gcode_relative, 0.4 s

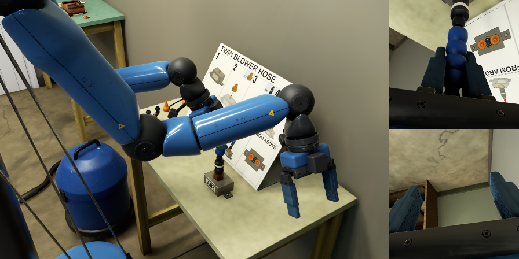R 569 -431 184, 4 -46 -89, 100 7 0, 94. L 499 -131 165, 38 -36 -85, 70 72 0, 26. Camera 118 -890 779, 30 77 -56, 93 -37 -1

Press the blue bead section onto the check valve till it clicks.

T2 G91 G1 X1.1 Y-1.5 Z-24.3 A0.0 B0.0 C0.0 S0.4
